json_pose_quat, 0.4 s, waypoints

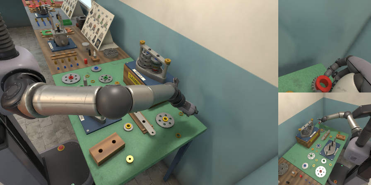R 656 -339 83, 39 24 -89, 50 -87 -2, 17, tips 14 19 91, 15 60 92, 5 37 52, -8 36 47. Base. Camera 137 -608 636, 46 59 -67, 83 -54 10
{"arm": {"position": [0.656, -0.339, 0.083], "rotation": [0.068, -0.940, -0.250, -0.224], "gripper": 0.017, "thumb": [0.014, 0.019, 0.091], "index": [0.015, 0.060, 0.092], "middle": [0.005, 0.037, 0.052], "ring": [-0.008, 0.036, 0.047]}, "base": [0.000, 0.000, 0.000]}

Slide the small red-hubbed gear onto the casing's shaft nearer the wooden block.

{"arm": {"rotation": [0.068, -0.938, -0.255, -0.223], "gripper": 0.002, "thumb": [0.014, 0.031, 0.087], "index": [0.016, 0.049, 0.088], "ring": [-0.008, 0.035, 0.048]}, "base": [-0.027, 0.015, 0.000]}
